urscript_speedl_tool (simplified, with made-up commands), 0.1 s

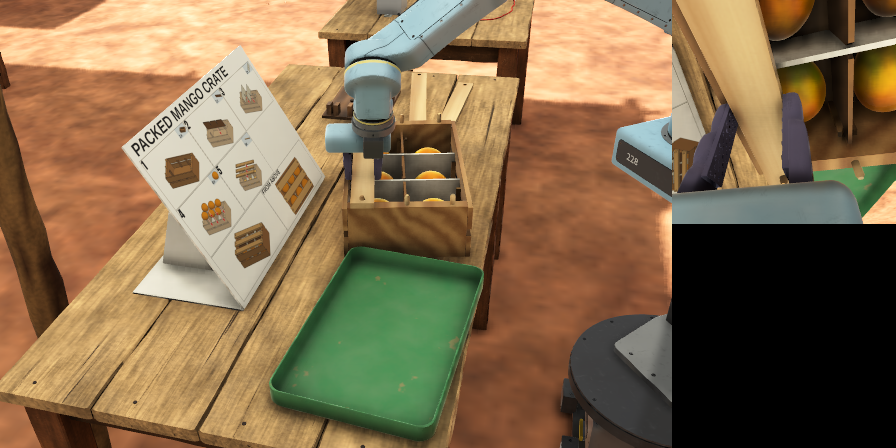R 38 595 1080, 0 99 17, 100 1 -6, 37. Camera 708, -2 54 84, 100 4 0

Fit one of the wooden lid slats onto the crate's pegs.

speedl(in_tool([0.000, 0.000, 0.000, 0.00, 0.02, -0.01]), a=5)
rq_move(78)
